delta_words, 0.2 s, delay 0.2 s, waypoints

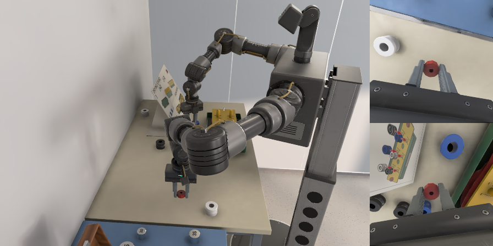R 36 761 1341, 0 100 0, 90 1 43, 30. L -12 761 810, -1 100 0, -100 -1 8, 31. Base. Camera 838, 0 49 87, 100 0 0

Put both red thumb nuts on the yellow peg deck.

R up 17 tipaway 0 close 29 L up 17 tipaway 0 close 31 B500500500
